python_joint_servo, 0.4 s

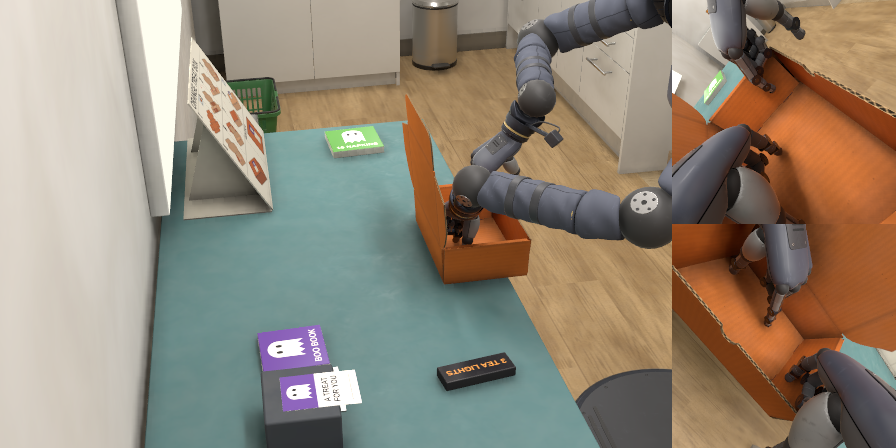R joints 54 40 -82 119 30 -84 62, 445 -121 52, -12 -18 -98, 96 22 -16, 56, tips 15 -2 124, 15 94 125, 6 44 74, -10 40 66, -21 39 59. L joints 53 22 -68 73 84 -58 -60, 546 19 15, 11 -1 -99, 9 100 0, 63, tips 16 6 125, 14 -98 126, 6 -45 65, -10 -43 58, -22 -41 52. Torso joints 745. Base. Camera 875 1506 952, -5 -87 -50, -100 8 -4
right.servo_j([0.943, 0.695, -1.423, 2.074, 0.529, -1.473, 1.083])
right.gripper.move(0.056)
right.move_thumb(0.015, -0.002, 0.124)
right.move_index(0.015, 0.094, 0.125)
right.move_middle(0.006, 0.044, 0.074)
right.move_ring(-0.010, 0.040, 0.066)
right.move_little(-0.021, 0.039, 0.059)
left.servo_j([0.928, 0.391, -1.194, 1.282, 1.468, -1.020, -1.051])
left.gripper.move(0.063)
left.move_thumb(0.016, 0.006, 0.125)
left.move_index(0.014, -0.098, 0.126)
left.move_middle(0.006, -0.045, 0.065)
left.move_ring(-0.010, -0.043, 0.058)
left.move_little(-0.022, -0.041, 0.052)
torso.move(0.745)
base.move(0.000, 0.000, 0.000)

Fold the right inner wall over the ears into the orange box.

right.servo_j([0.937, 0.695, -1.422, 2.056, 0.547, -1.458, 1.078])
right.move_thumb(0.015, -0.003, 0.124)
right.move_index(0.015, 0.095, 0.125)
right.move_middle(0.006, 0.044, 0.075)
left.servo_j([0.930, 0.391, -1.190, 1.277, 1.474, -1.031, -1.054])
left.gripper.move(0.058)
left.move_thumb(0.015, 0.004, 0.125)
left.move_index(0.016, -0.097, 0.126)
left.move_middle(0.006, -0.044, 0.067)
left.move_ring(-0.010, -0.042, 0.059)
left.move_little(-0.021, -0.041, 0.054)
torso.move(0.744)
